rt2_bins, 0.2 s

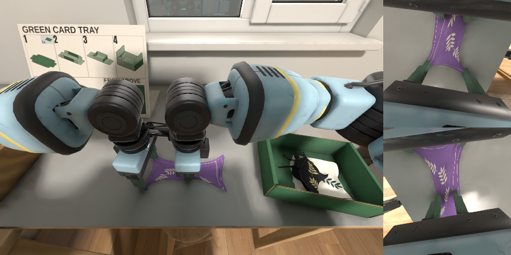R 430 9 796, 0 1 -100, 100 1 0, 30. L 431 114 794, 1 -2 -100, -99 12 -1, 79. Base. Head 0 46. Camera 242 0 1148, 70 0 -72, 0 -100 0

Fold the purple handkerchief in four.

0 128 128 126 128 128 128 186 128 128 125 128 128 128 71 128 128 128 128 128
